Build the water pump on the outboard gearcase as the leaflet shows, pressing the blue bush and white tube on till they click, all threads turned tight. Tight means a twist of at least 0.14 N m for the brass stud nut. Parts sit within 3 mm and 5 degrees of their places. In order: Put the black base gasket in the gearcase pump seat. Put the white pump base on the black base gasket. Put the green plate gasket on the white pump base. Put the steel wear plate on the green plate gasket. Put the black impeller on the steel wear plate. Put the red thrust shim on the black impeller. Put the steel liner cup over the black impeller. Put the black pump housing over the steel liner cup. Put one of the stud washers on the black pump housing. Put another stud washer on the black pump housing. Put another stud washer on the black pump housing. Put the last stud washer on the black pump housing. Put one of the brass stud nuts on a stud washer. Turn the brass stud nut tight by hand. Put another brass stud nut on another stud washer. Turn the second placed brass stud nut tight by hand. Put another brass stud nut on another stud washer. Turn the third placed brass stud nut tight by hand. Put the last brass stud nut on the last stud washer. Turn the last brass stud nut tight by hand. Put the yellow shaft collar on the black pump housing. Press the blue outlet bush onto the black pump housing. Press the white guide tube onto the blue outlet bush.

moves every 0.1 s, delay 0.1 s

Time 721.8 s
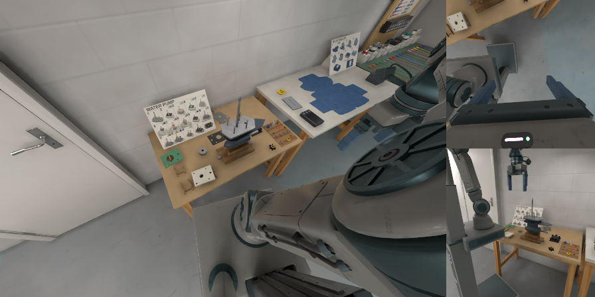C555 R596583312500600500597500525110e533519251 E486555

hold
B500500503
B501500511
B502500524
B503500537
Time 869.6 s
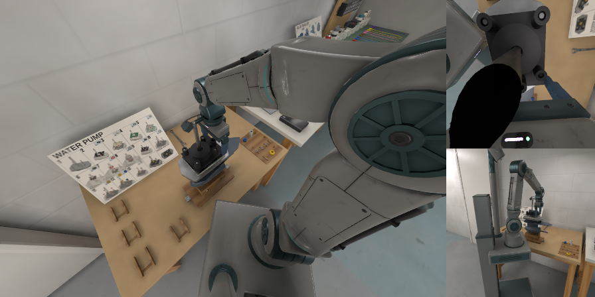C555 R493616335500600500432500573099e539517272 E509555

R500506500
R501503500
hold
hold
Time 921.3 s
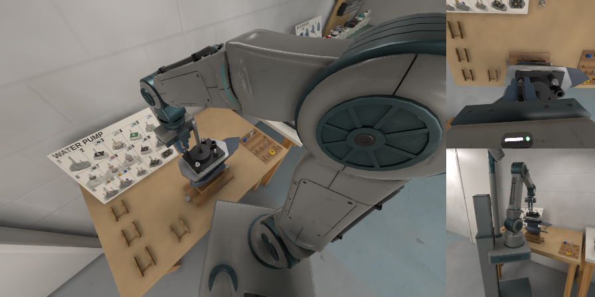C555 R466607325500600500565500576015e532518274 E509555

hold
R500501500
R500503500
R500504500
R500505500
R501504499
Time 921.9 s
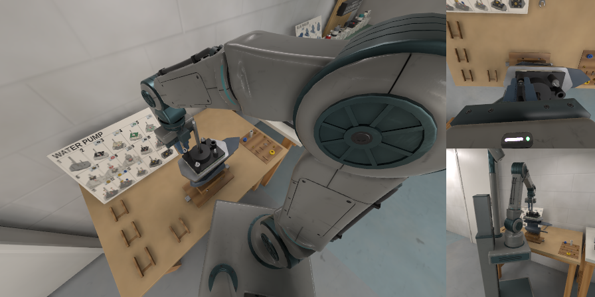C555 R466609325500600500565500576015e532518274 E509555

R501504499
hold
hold
R500500500
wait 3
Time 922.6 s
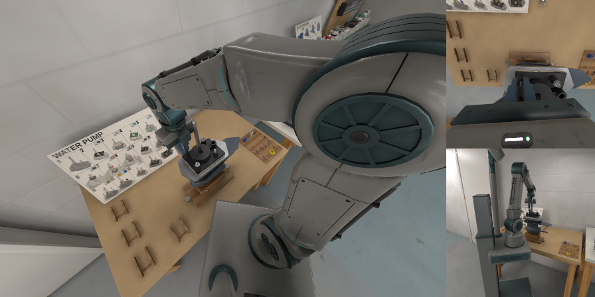C555 R466610324500600500565500576012e531518275 E509555

hold
R500500500500500500512
hold
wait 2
R500497500
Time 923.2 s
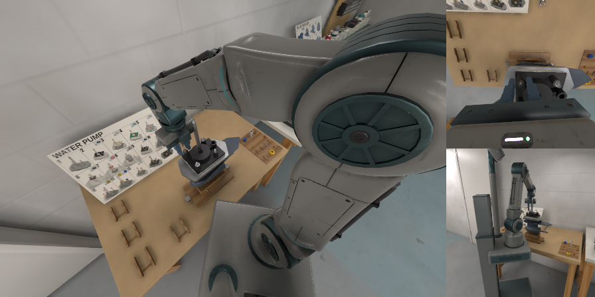C555 R466610324500600500565500576024e531518275 E509555

R499489501
R499482504
R500477511
R505479521
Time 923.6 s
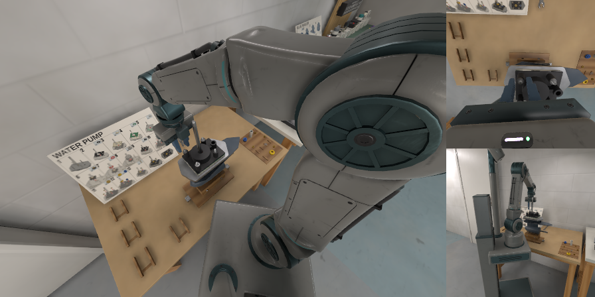C555 R466605326500600500565500576024e532518274 E509555

R515488534500501500500
R525497542
R529502545500501500500
R530504544500501500500
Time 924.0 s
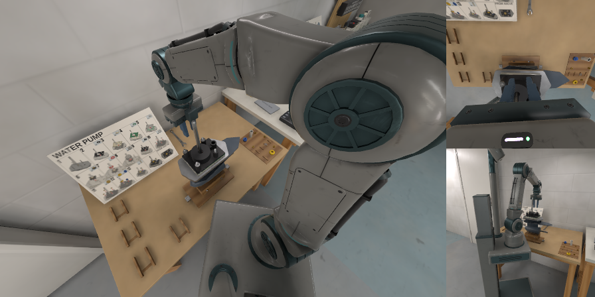C555 R473600340500600500566500575024e532519278 E509555

R532508542500502500500
R535510540
R538514535501501500500
R539517531501501500500
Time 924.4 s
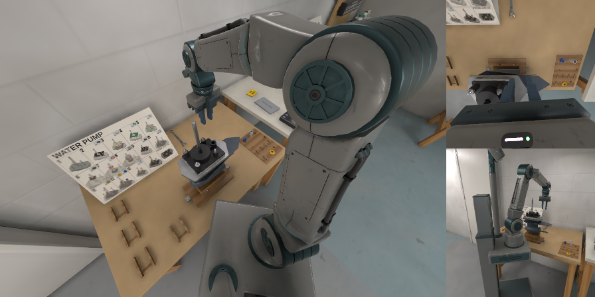C555 R487604358500600500567501574024e533521286 E509555

R541520527
R542522524500501500500
R543524521500502500500
R543525518
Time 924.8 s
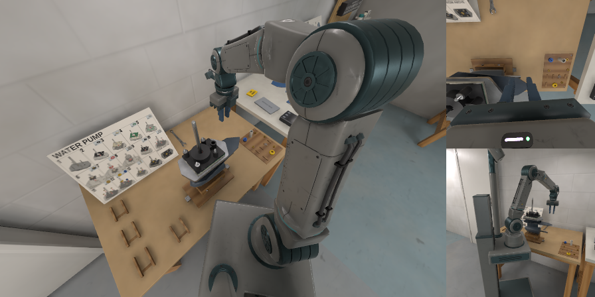C555 R504612369499600500568501573024e536522292 E509555

R543527515
R544528513501501499500
R543529511501502499500
R543529511
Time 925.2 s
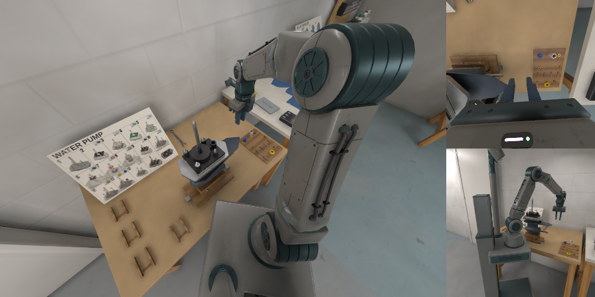C555 R523624375500600500570500572024e540525298 E509555

R542530511500501500500
R542531512500501500500
R541532511500501500500
R540533510500501500500
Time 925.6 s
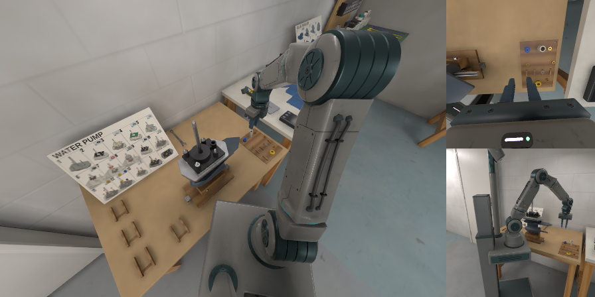C555 R541637380500600500571500570024e545529306 E509555

R539534509500502500500
R538536509
R536538509
R533541507501501499500
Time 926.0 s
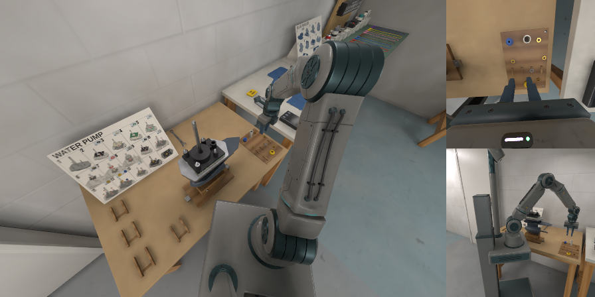C555 R557652384500600500572500569024e552535316 E509555

R526544506
R517543504
R508535502
R502524500
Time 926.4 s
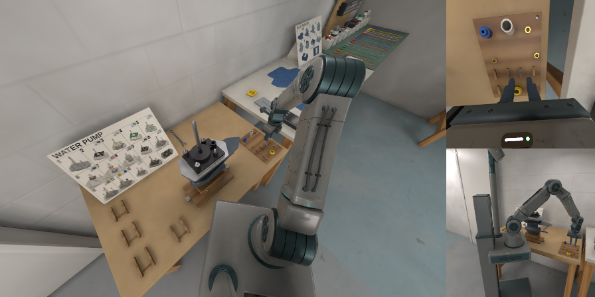C555 R566670386500600500573500569024e559545326 E509555

R500511499
hold
R500499500
hold
R499501500
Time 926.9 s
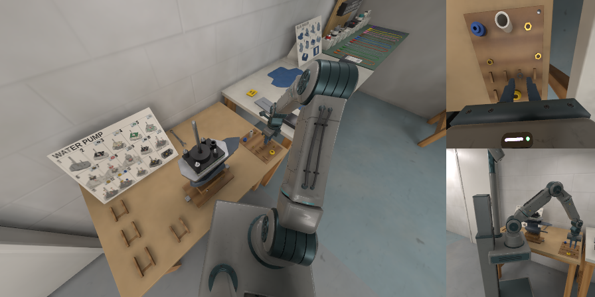C555 R567675386501600500573499569024e560549330 E509555

R500504500
R500508500
R499513500
R499516500500501501500
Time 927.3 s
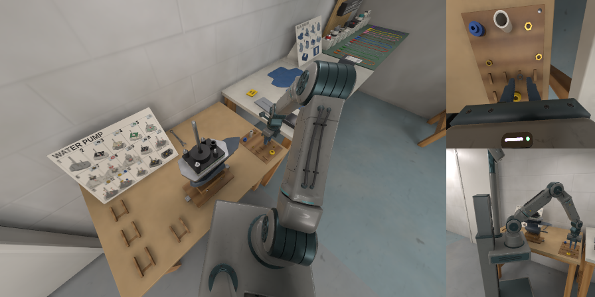C555 R567677386501600500573499569024e560550330 E509555

R499513500
R500508500
R500505500
R500504501
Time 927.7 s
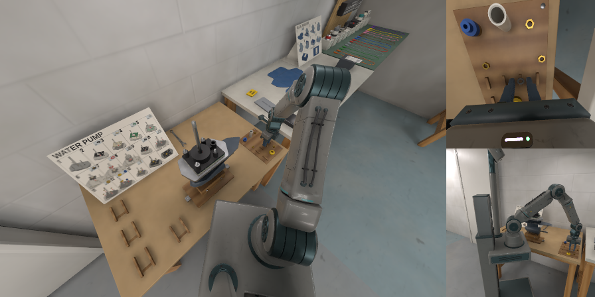C555 R566682386500600500573500568024e560553333 E509555

hold
R500500500
hold
hold
R500500500500500500489
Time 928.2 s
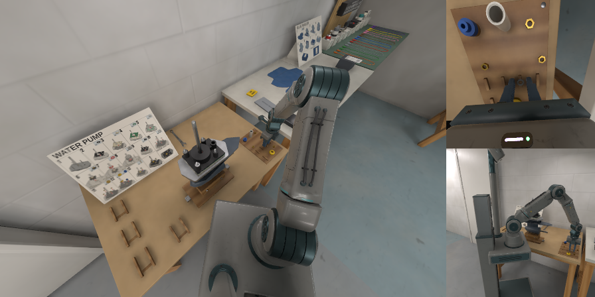C555 R566683386500600500573500568024e560554333 E509555

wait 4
R500500500500500500497
hold
hold
R500491500
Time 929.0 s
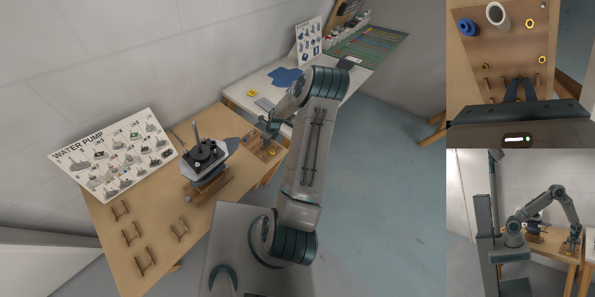C555 R566683386500600500573500568015e560554333 E509555

R500481499
R498470497
R494465494
R488459488
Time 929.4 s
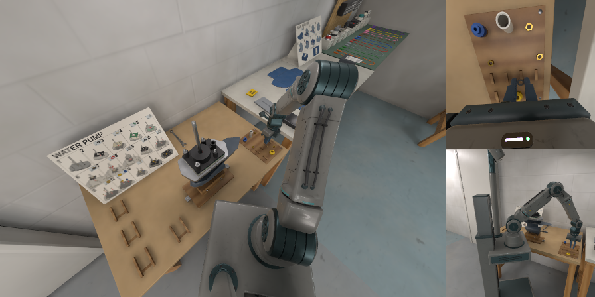C555 R566674386500600501573500568015e560549330 E509555

R482456481
R478455477499499500500
R476457476499498500500
R475459475500498500500
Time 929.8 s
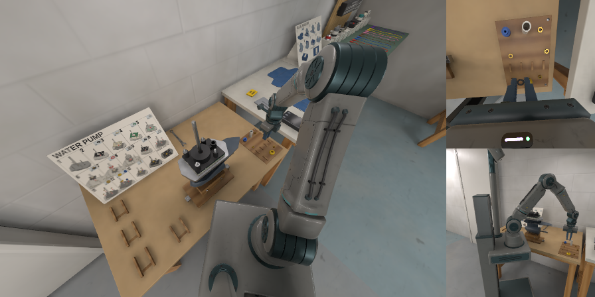C555 R558655378500600500573500569015e555536317 E509555

R474460473
R474461473500498500500
R473462473499498500500
R472463472499498500500
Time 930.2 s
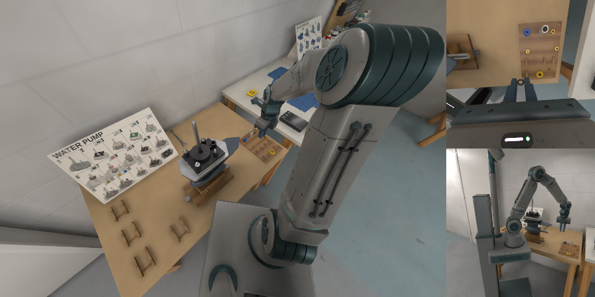C555 R547638367500600501571499570015e549525300 E509555

R471463471
R471464471500498501500
R471465471
R470466470499498500500
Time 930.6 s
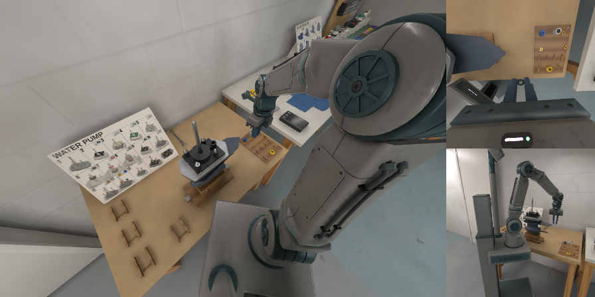C555 R535623354500600501569499572015e544519281 E509555

R469467470499498500500
R467470470499498500500
R466472469
R463475469500498500500
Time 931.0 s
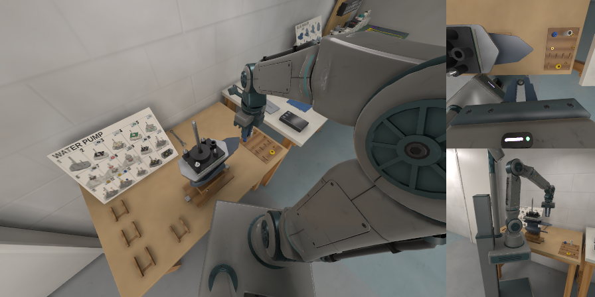C555 R521609341500600500568500574015e541516264 E509555

R461479468500498501500
R459485469500498501500
R458491472499498500500
R463500481499498500500
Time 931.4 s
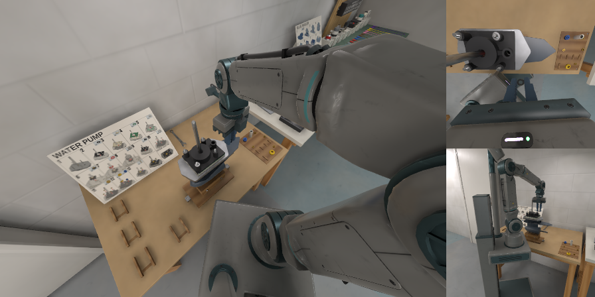C555 R505601328500600501566499576015e541517252 E509555

R472509491
R484514498
R492513500
R497508500
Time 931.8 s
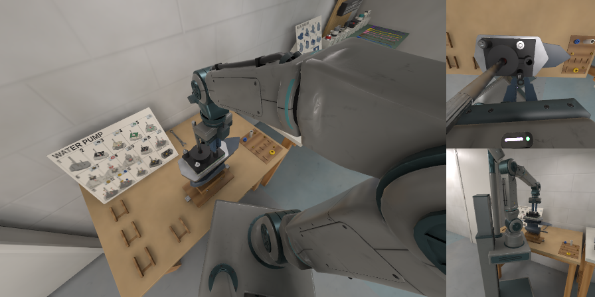C555 R495605324500600500564500576015e540516254 E509555

hold
hold
hold
R501501500
R501502500500499500500
